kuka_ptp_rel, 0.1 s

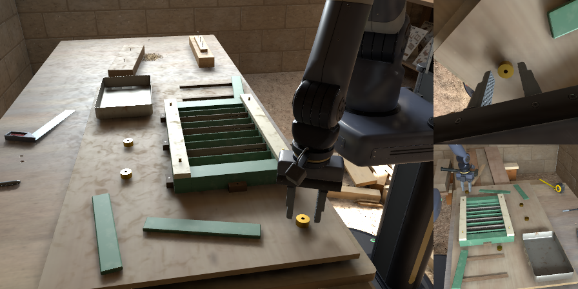R joints -49 47 102 0 31 -20, 318 294 57, 0 -1 -100, 93 -37 0, 40. Torso joints 519. Base. Camera 564 835 520, -13 -87 -48, -99 15 0

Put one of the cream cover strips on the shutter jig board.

PTP_REL {A1 0.43, A2 -3.26, A3 0.64, A4 0.00, A5 2.59, A6 -1.51}
GRIP(52.1)
